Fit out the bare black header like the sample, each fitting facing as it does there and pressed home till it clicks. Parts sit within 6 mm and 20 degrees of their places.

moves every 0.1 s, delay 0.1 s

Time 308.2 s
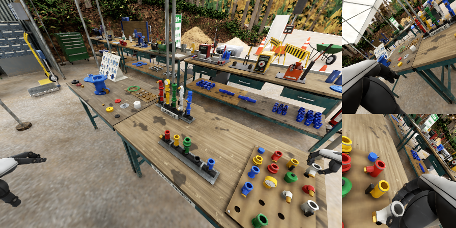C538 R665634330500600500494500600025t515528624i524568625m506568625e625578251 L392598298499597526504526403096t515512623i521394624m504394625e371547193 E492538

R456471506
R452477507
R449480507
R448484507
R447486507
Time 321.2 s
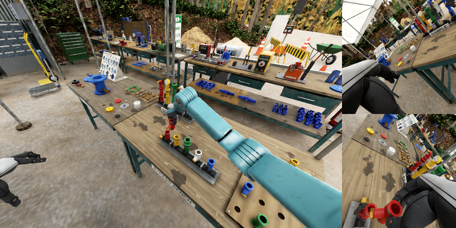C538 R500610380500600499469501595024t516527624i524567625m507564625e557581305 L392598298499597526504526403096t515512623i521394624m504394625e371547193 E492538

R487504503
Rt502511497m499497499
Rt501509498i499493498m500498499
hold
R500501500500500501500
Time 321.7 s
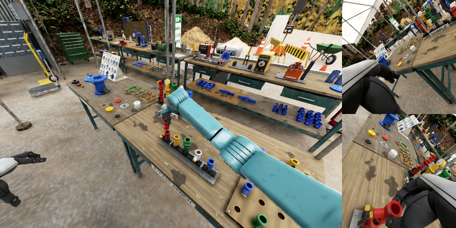C538 R495612381500600500469500595024t516526624i524567625m506564625e550579306 L392597298499597526504526403096t515512623i521394624m504394625e371547193 E492538

R502506500500500504500
R505511501500500506500
R505512501500500505500
R502511501
R499509500
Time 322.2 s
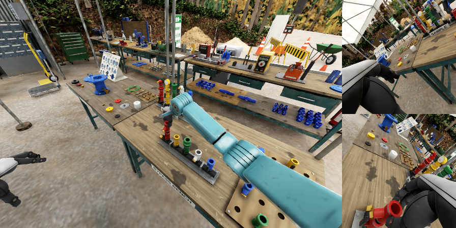C538 R496616381493600500469498595024t516526624i524567625m507564625e553582304 L392597298499597526504526403096t515512623i521394624m504394625e371547193 E492538

R499508500
R500505500
hold
hold
hold
R500503500t501505499i499496499m500499500
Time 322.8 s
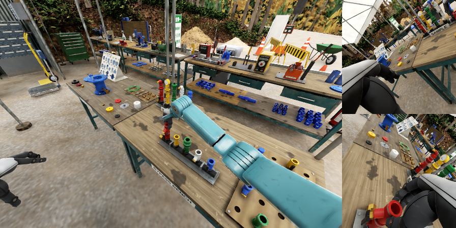C538 R496619382493600500469498595024t516526624i524567625m507564625e553583303 L392597298499597526504526403096t515512623i521394624m504394625e371547193 E492538

R500506500t501500500i500499500m500499500
Rt500499500i500501500m500501500
Rt500499500i500502500m500502500
R500499500t500498500i500503500m500503500
R500496500t500497500i500503500m500503500
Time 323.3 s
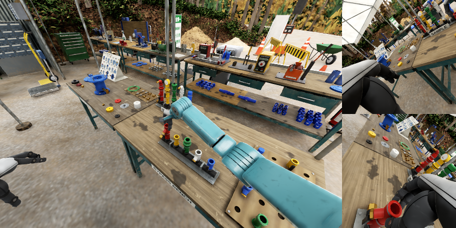C538 R496620382493600500469498595028t516524624i525569625m507565625e553584303 L392597298499597526504526403096t515512623i521394624m504394625e371547193 E492538

R500488500t500496500i500504500m500507500
R501482498500500499500i499502500
R501486489500500496500
R502495480500500494500
R502506483500500495500
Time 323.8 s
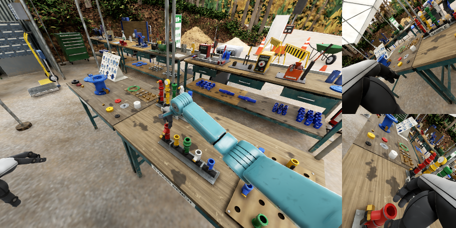C538 R496614380495600500469499595037t516520624i524573625m507573625e553583304 L392598298499597526504526403096t515512623i521394624m504394625e371547193 E492538

R502512493
R501513498
R502516498
R503519498i500501500m500502501
R503520498
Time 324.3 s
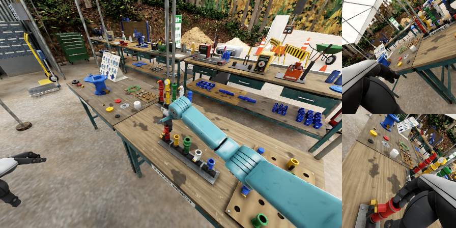C538 R496616376498600502469497595037t516520624i524572625m507572624e555586302 L392598298499597526504526403096t515512623i521394624m504394625e371547194 E492538

R504520498i500502501
Ri501502501m500503502
hold
Ri501503502m500503503
Rm500504503
R501513498
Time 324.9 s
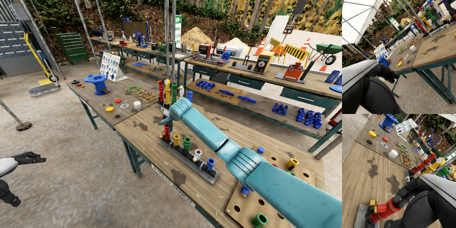C538 R496616376497600504469495595037t516520624i524572625m506572624e556587302 L392598298499597526504526403096t515512623i521394624m504394625e371547194 E492538

R500501500
R505489499
R516476496
R530470491499501500500i500499499m500499499e526495503
R542474487
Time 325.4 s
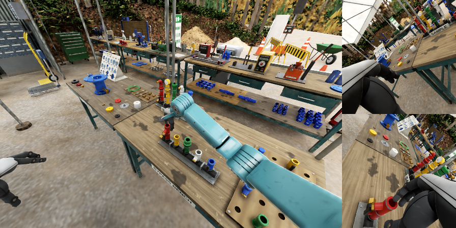C538 R500611374499600501469499595040t516520624i524575626m507576627e557585302 L392597298499597526504526403096t515512623i521394624m504394625e371547193 E492538

R549481485499502500500t500498500i499501499m500500499
R551485484499502499500
R552488484499502499500i500501500
R553490484499503500500
R553492484499503500500
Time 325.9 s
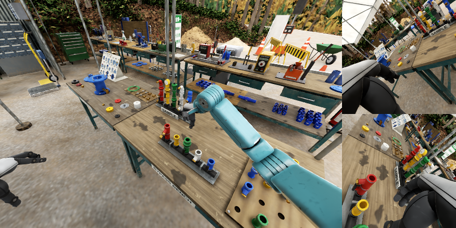C538 R524601367500600500472500596042t515519624i524575625m507575626e577587299 L392598298499597526504526403096t515512623i521394624m504394625e371547193 E492538

R553493484499503500500
R553495484500503500500
R553497483500503500500
R553498483499503500500
R553499483499504500500
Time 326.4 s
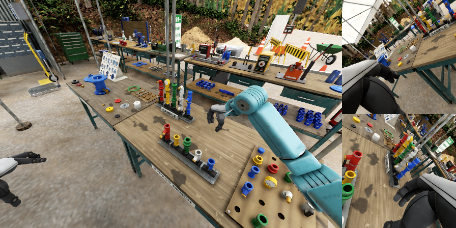C538 R552598358499600501477499597042t515518624i524575625m507575626e598587287 L392598298499597526504526403096t515512623i521394624m504394625e371547193 E492538

R553501484500504499500
R552503484500503499500
R552505483499503500500
R552507483499503500500
R552509484500504500500
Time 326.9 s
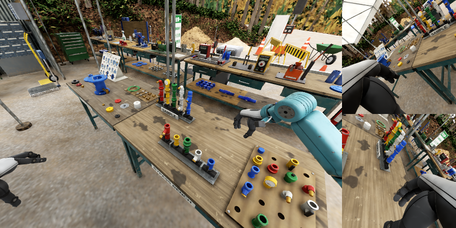C538 R580599349499600500483500599042t515518624i524575625m507575626e616583269 L392598298499597526504526403096t515512623i521394624m504394625e371547193 E492538

R552512484500504499500
R551516484500503499500
R550520484500503500500
R547526485499503500500
R543531486499503499500
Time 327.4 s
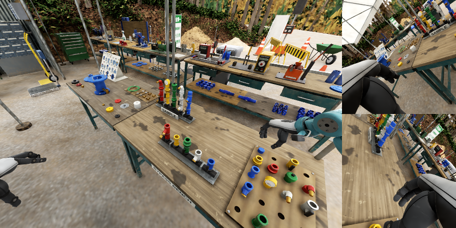C538 R607606341499600501489499599042t515518624i524575625m507575626e623582251 L392598298499597526504526403096t515512623i521394624m504394625e371547194 E492538

R537538488
R530544490500502499500
R521545493500502499500
R512541496500502500500
R505529499
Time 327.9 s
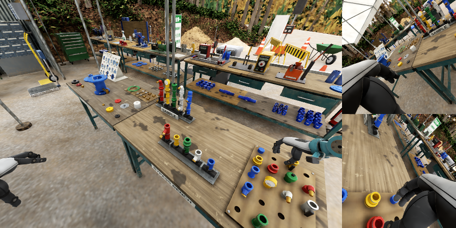C538 R625626335499600500493500600042t515518624i524575625m507575626e619589241 L392598298499597526504526403096t515512623i521394624m504394625e371547194 E492538

R501514500
hold
hold
hold
R499511499
R499522499
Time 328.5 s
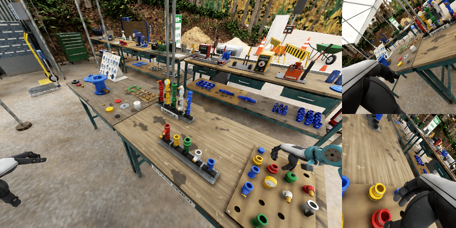C538 R626633335499600500494500600042t515518624i524575625m507575626e618591241 L392598298499597526504526403096t515512623i521394624m504394625e371547194 E492538

R500524500
R500520500t500503500i500497500m500496500
R500515500t500505500i500495500m500494500
R500510500t500505500i500495500m500494500
R500505500t500505500i500495500m500494500
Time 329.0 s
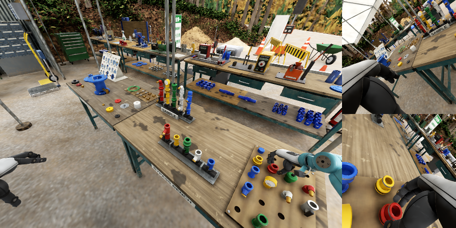C538 R626644335499600500494500600037t516521624i524573625m506572626e615594241 L392598298499597526504526403096t515512623i521394624m504394625e371547194 E492538

Rt500504500i500495500m500494500
Rt499504500i500495500m500494500
Rt499499500i500495500m500499499
Rt500503499i500499499m500497498
Rt501509498i499498499m500495498
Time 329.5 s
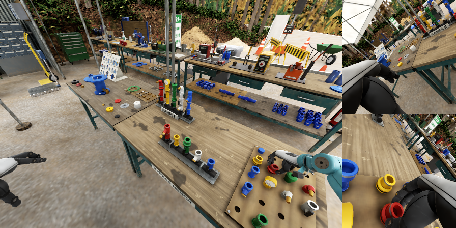C538 R626645335499600500494500600028t515524625i524566626m507566626e614594241 L392598298499597526504526403096t515512623i521394624m504394625e371547194 E492538

Rt501514497i499496499m500493498
Rt501511498i499496499m500494498
Rt501509498
R499491500
R499476501
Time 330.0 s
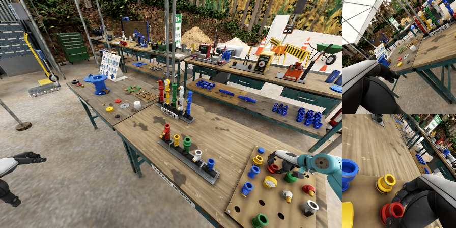C538 R626645335499600500494500600026t515525624i524566625m507566626e614594241 L392598298499597526504526403096t515512623i521394624m504394625e371547194 E492538

R491464504
R478461508e504496506
R465465512
R458471515
R454476517t501511498i499495499m499493498
